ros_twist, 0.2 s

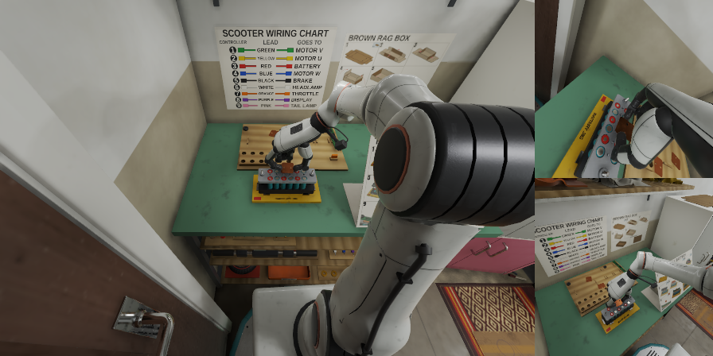R 527 55 98, 3 0 -100, 12 99 0, 20, tips 24 38 155, 24 95 156, 9 64 89, -15 60 80, -31 59 73. Base. Camera 19 152 635, 66 -3 -75, -5 -100 0

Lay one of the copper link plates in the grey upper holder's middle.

twist: {linear: {x: -0.064, y: 0.014, z: -0.012}, angular: {x: -0.01, y: 0.00, z: 0.23}}
gripper: {position: 0.005}
thumb: {thumb_x: 0.000, thumb_y: 0.000, thumb_z: 0.000}
index: {index_x: 0.000, index_y: 0.000, index_z: 0.000}
middle: {middle_x: 0.000, middle_y: 0.000, middle_z: 0.000}
ring: {ring_x: 0.000, ring_y: 0.000, ring_z: 0.000}
little: {little_x: 0.000, little_y: 0.000, little_z: 0.000}
cmd_vel: {linear: {x: 0.000, y: 0.000}, angular: {z: 0.00}}
